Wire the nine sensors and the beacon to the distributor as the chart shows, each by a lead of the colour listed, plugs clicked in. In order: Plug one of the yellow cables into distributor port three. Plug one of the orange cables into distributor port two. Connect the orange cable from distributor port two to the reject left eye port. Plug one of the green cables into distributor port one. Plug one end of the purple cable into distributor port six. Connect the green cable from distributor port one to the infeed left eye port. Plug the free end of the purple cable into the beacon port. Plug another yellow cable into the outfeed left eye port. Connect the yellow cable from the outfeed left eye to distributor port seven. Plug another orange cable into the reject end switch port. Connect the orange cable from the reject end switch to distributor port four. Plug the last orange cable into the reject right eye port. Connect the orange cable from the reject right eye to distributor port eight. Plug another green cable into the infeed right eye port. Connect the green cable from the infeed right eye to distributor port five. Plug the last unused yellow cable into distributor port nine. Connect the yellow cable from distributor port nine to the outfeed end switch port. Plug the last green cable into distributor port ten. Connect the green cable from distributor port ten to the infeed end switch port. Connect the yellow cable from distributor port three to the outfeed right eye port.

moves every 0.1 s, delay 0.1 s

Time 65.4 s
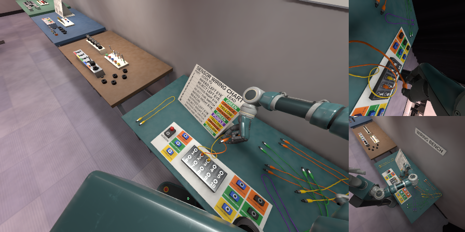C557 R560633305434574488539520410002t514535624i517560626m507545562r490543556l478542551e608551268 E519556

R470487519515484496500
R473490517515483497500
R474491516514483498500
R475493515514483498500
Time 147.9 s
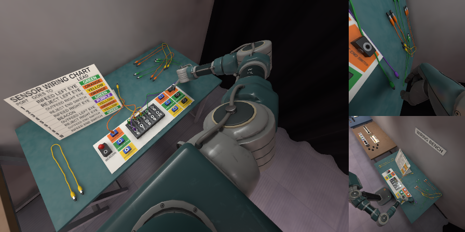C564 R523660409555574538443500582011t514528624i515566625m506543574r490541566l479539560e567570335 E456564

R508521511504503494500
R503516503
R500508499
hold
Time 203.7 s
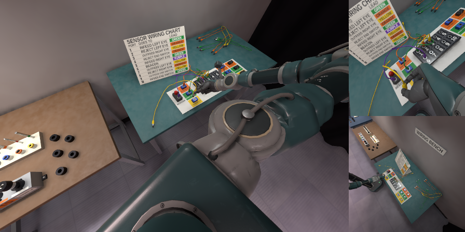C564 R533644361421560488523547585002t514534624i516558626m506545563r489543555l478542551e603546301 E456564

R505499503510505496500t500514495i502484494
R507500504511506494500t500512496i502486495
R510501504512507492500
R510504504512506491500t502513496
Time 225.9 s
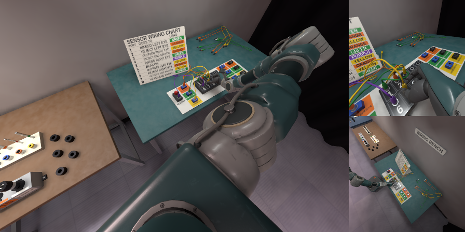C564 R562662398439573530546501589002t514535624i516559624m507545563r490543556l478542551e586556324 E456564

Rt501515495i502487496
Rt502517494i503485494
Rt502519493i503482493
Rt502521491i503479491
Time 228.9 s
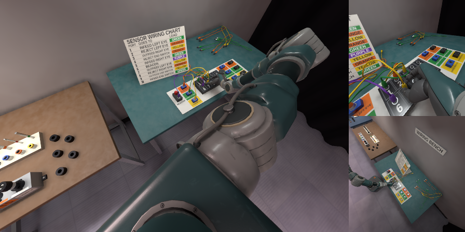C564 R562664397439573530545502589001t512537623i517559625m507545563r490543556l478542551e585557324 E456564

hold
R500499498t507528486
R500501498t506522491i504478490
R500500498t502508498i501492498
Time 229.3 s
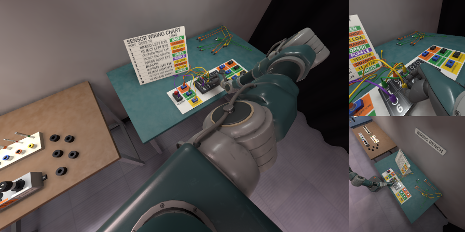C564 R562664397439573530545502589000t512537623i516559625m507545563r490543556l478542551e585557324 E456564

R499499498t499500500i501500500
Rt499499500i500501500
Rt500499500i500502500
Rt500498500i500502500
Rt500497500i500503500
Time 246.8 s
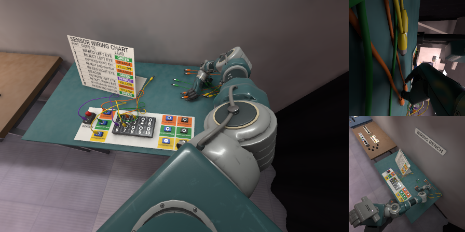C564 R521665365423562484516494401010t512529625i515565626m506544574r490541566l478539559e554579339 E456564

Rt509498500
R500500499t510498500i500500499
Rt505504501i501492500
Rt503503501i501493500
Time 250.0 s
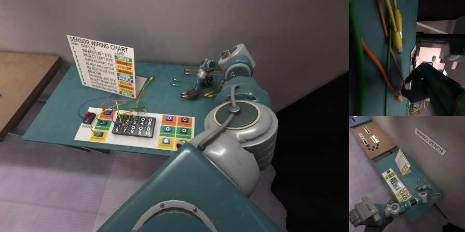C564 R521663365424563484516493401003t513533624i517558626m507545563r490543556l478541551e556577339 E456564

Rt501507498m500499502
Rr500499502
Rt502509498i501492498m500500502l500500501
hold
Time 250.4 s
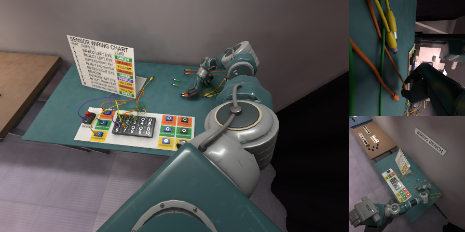C564 R521661365424563484516493401003t513532624i516557626m507544565r490542558l479541552e558574339 E456564

Rt502510498i502490497r500500501
R500498498t502514496i503486495m500500499r500501500
R500496498i503485495r500501499l500500499
R499488498t502515496m500500498r500501498
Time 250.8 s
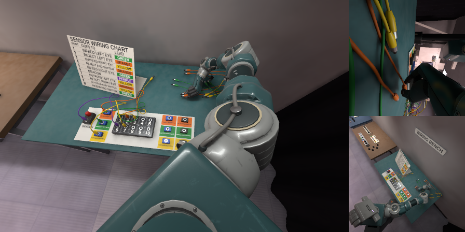C564 R521661365424563484516493401003t513533625i517557626m507544565r490542558l478541553e558574339 E456564

R499478498500501501500
R498464497500501507500
R496454496499501513500t503515495i501484493m500501499l501501499
R494449495499502518500t503518494i501481492
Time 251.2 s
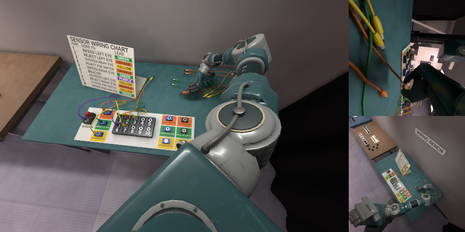C564 R520649365419557485515494401002t513533625i518557627m507544564r490543557l478541552e564568338 E456564

R492447494499503521500t504521493i502479491
R490447493499503522500t504524491i503477490
R489448493499504522500t505526489i505475488r500500499
R489448493500505521500t505529488i505472486
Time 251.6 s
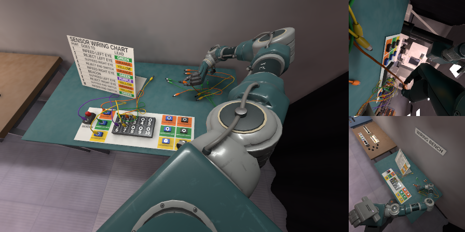C564 R515625363405530488512497401002t513533625i517557626m507545563r490543556l478542551e575560333 E456564

R490448493500505522500i504472486
R491448494500505522500t506527489
R492448494501506522500
R493448495501506522500
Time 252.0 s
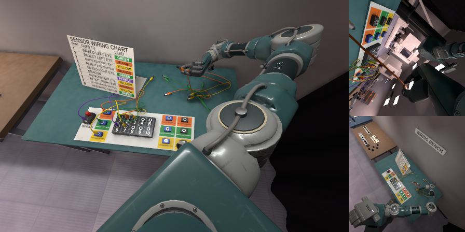C564 R511601362400499496504500400002t513534624i517557626m507545563r490543556l478542551e583555327 E456564

R494448495501505522500
R494447496502505519500
R494446497502505516500
R496448497502505512500
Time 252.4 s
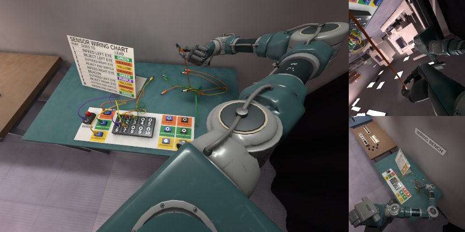C564 R508577361405469504495503400002t513534624i517557626m507545563r490543556l478542551e589551321 E456564

R497451497501505510500
R498458498501504508500
R499468498501502506500e507503493
R499482498501501503500e504505496
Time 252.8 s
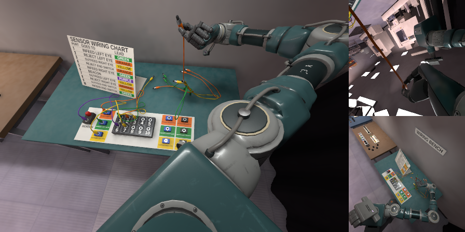C564 R507557361410457510488503401002t513534624i517557626m507545563r490543556l478542551e593548316 E456564

hold
hold
hold
hold
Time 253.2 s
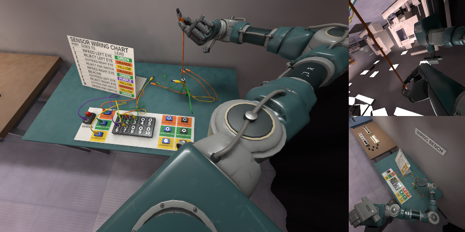C564 R507555361411455510487504401002t513534624i517557626m507545563r490543556l478542551e594549315 E456564

hold
hold
hold
hold
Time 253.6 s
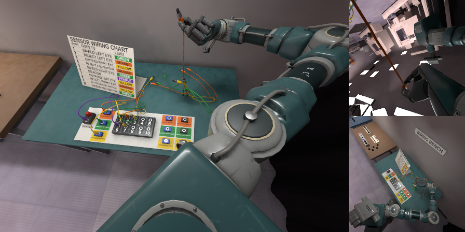C564 R507555361411455510487504401002t513534624i517557626m507545563r490543556l478542551e594549315 E456564

hold
hold
hold
hold
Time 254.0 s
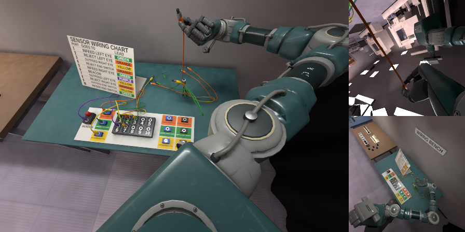C564 R507555361411455510487504401002t513534624i517557626m507545563r490543556l478542551e594549315 E456564

hold
hold
hold
hold
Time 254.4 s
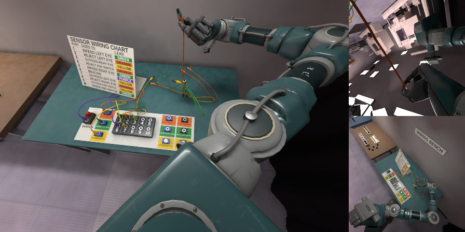C564 R507555361411455510487504401002t514534624i517557626m507545563r490543556l478542551e594549315 E456564

hold
hold
hold
hold
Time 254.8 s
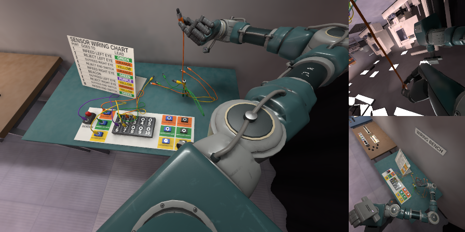C564 R507555361411455510487504401002t514534624i517557626m507545563r490543556l478542551e594549315 E456564

hold
hold
hold
hold
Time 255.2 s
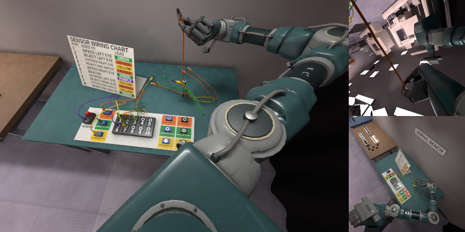C564 R507555361411455510487504401002t514534624i517557626m507545563r490543556l478542551e594549315 E456564

hold
hold
hold
hold
hold
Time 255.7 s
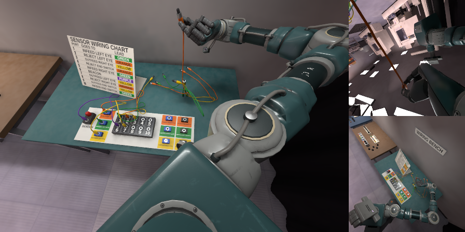C564 R507555361411455510487504401002t514533624i517557626m507545563r490543556l478542551e594549315 E456564

hold
R512506498500501499500
R525513497500502497500
R532516497499503495500
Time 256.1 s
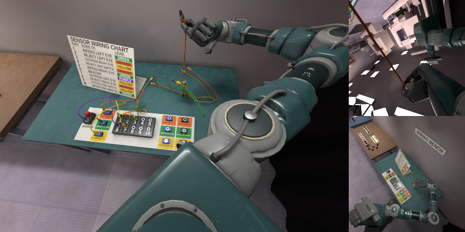C564 R511557361411456511486503401002t514533624i516557626m507545563r490543556l478542551e595549314 E456564

R531518496498503493500
R526522496497503489500
R521526496497503485500
R515528495496503482500
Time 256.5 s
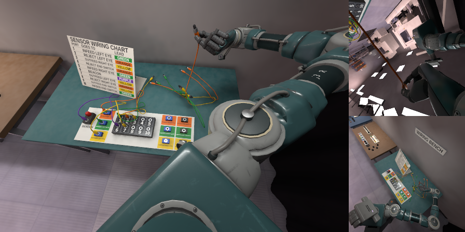C564 R523566360406469517482502402002t514533624i516557626m507545563r490543556l478542551e599546308 E456564

R509530494494503479500
R505531493493503477500e503494494
R503532494493503476500e503494493
R502532494493503476500
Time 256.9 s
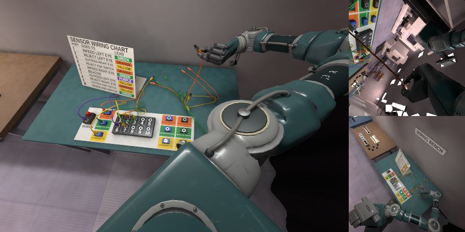C564 R527581358403501522478500403002t514533624i516557626m507545563r490543556l478542551e601543303 E456564

R502532494492503476500
R502532494492503477500
R502531495492503477500
R501527495493502480500
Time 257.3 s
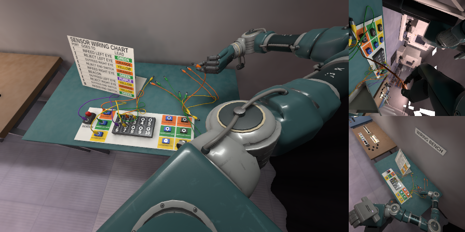C564 R529597356411537524473497404002t514533624i516557626m507545563r490543556l478542551e601539302 E456564

R500521496495502484500
R500512498497501491500t505525490i504476489
Rt504517494i502484494m500500499
Rt504514495i502487495
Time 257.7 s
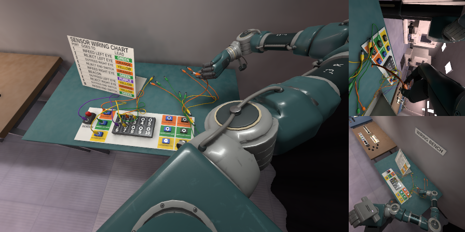C564 R530606355420555523470495405002t514533624i516557626m507545563r490543556l478542551e600537304 E456564

hold
R499499498t503515495
Rt502515496
hold
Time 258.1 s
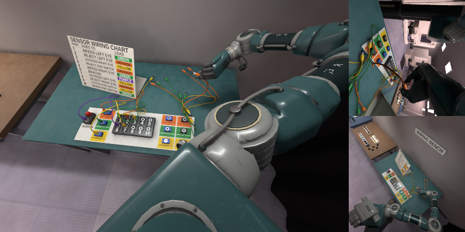C564 R529606355420555523470496405003t515533624i516557626m507545562r490543556l478542551e600537304 E456564

hold
hold
hold
hold
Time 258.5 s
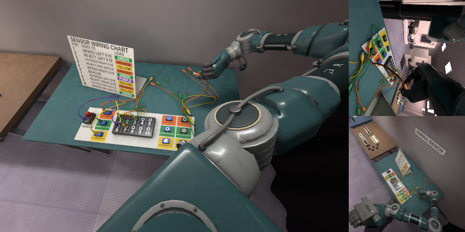C564 R529606355420555523470496405003t515533625i516557626m507545562r490543556l478542551e600537304 E456564

hold
R502489506503501508500
R504478513507502516500
R506473516508503519500t501514495
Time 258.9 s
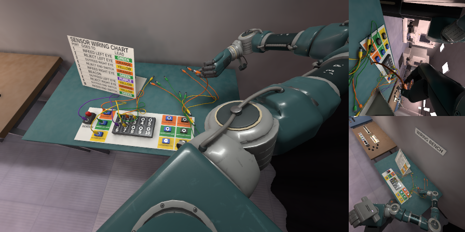C564 R530602357416548525469496405003t515533625i516557626m507545562r490543556l478542551e600537304 E456564

R506472517509503520500m500500501
R505472517509503521500t501516495i502484495
R503472516509502521500t502518494i503482493
R503471515509502520500t501516495i502483494e499514505
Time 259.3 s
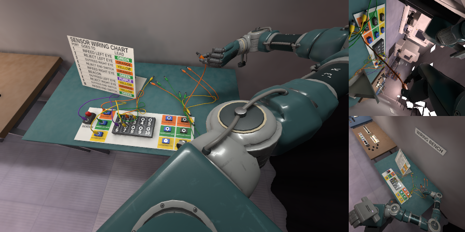C564 R532589365407517533466499406003t514534624i516558626m507545563r490543556l478542551e601540303 E456564

R503470513509503520500
R501468509508503519500i501484494
R500467506508503517500t502518494i503481493
R500466503508503516500t503520493i504478491
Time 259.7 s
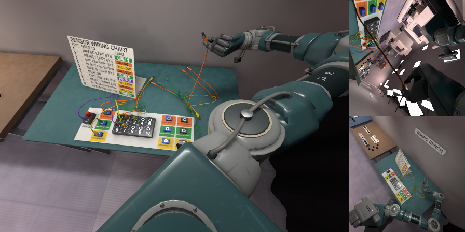C564 R534574371408485537462500407003t514534624i516558626m507545563r490543556l478542551e601545304 E456564

R499466501507503515500t503523491i505476489
R499466499507503514500t503525490i505474488
R498465498507503512500t504528488i506472486
R498464499506503511500
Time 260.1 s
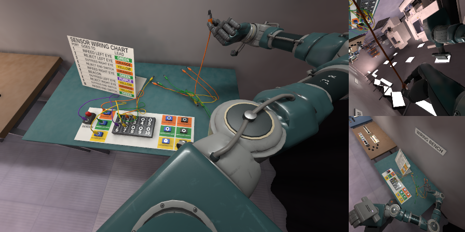C564 R534559372416462538458502409002t514534624i516557626m507545563r490543556l478542551e602546302 E456564

R498464499505503510500
R499465498505504509500
R499465498505504509500
R499465498505504508500e502505496
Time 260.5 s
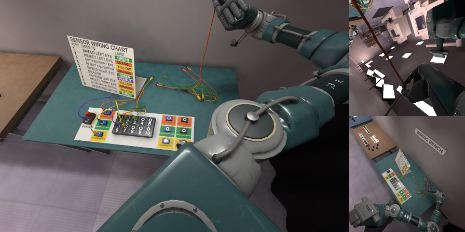C564 R534543372424447539453503412002t514534624i516557626m507545563r490543556l478542551e604546299 E456564

R498465498504504507500e502505496
R498470498503504505500e502503496
R499476498503503504500
R499486499
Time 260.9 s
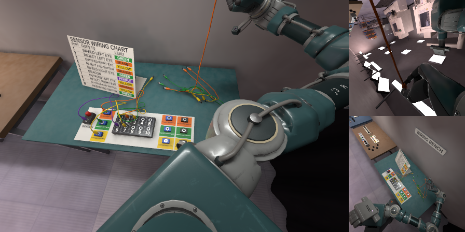C564 R534528372432438540447503415002t514534624i516557626m507545563r490543556l478542551e605547296 E456564

hold
Rt503527489
hold
hold
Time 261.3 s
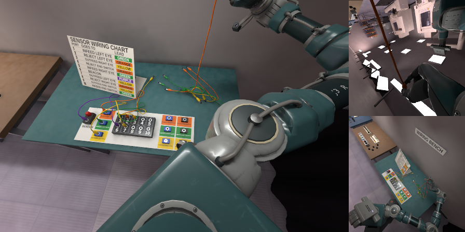C564 R534526372433437540447503415002t514534624i516557626m507545563r490543556l478542551e605547296 E456564

hold
hold
hold
R498499499
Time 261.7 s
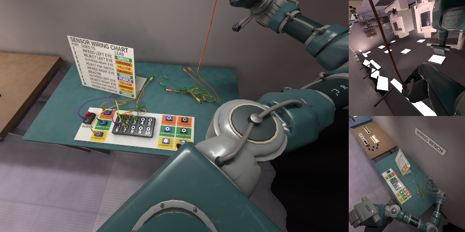C564 R534526372433437540447503415002t513534624i516557626m507545563r490543556l478542551e605547296 E456564

hold
hold
hold
hold
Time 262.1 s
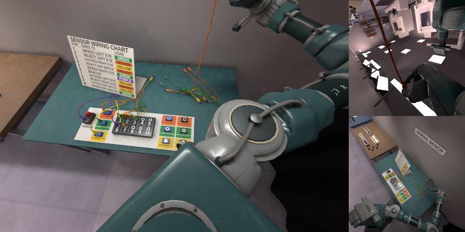C564 R534526372433437540447503415002t513534624i516557626m507545563r490543556l478542551e605547296 E456564

hold
hold
hold
hold
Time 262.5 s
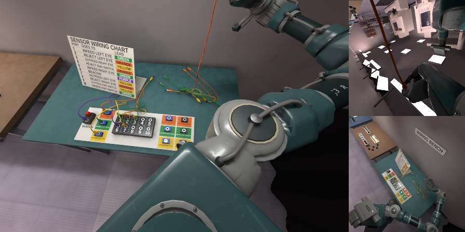C564 R534526372433437540447503415002t513534624i516557626m507545563r490543556l478542551e605547296 E456564

hold
hold
hold
hold
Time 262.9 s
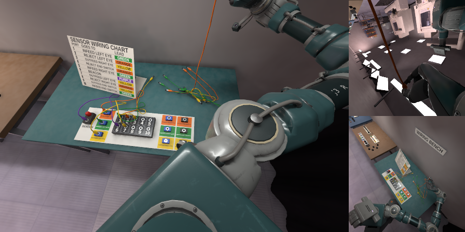C564 R534526372433437540447503415002t513534624i516557626m507545563r490543556l478542551e605547296 E456564

hold
hold
hold
hold
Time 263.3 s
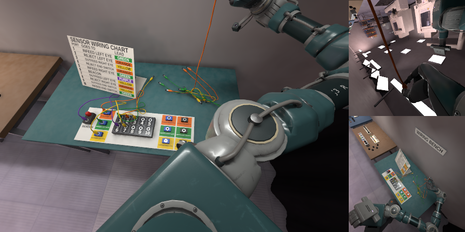C564 R534526372433437540447503415002t513534624i516557626m507545563r490543556l478542551e605547296 E456564

hold
hold
hold
hold
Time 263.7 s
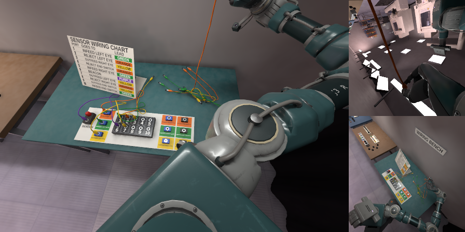C564 R534526372433437540447503415002t513534624i516557626m507545563r490543556l478542551e605547296 E456564

hold
hold
R499488498500501501500
R498476497501501501500
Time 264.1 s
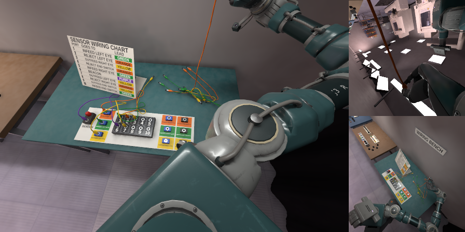C564 R534526372433437540447503415002t513534624i516557626m507545563r490543556l478542551e605547296 E456564

R497471497501501501500
R497471497
R498471498501501501500
R498471498
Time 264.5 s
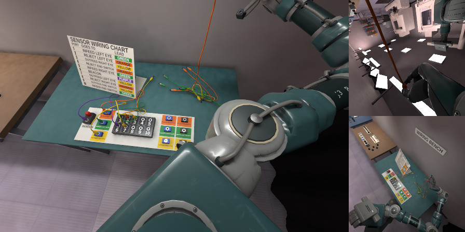C564 R533513372434436540446503416002t513534624i516557626m507545563r490543556l478542551e605547296 E456564

R498471497500501501500
R497471497500501501500
R497471497
R498471498
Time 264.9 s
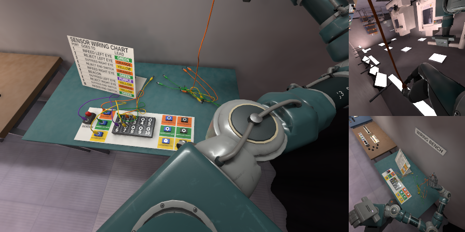C564 R532501371436435540445503417002t513534624i516557626m507545563r490543556l478542551e605546297 E456564

R498471498501501500500
R498471497
R497471497t506528489
R497470497500500501500
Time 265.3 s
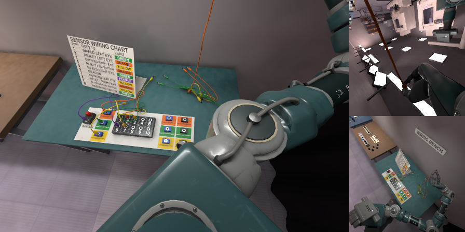C564 R532488371436435540444504417002t513534624i516557626m507545563r490543556l478542551e603545299 E456564

R498470497
R498471497
R498475497
R498480498
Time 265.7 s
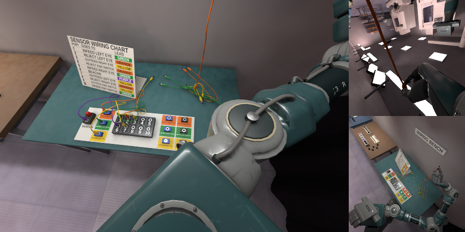C564 R531475370436434540444504417002t513534624i516557626m507545563r490543556l478542551e601544304 E456564

R499488498
Rt504525490i505476489
Rt503517495i503483494m500500499
Rt503514496i502486496
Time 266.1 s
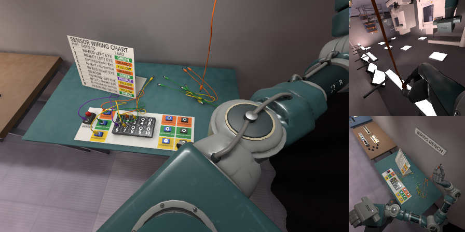C564 R531471370436434540444503417002t513534624i516557626m507545563r490543556l478542551e600543306 E456564

Ri502486495
hold
hold
hold
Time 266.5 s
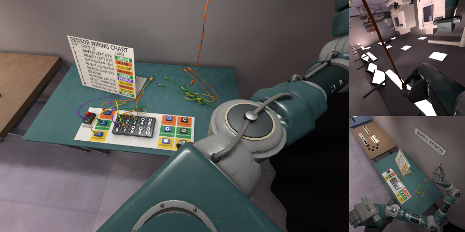C564 R531471370436434540444503417003t514533625i516557626m507545562r490543556l478542551e600543306 E456564

hold
hold
hold
hold
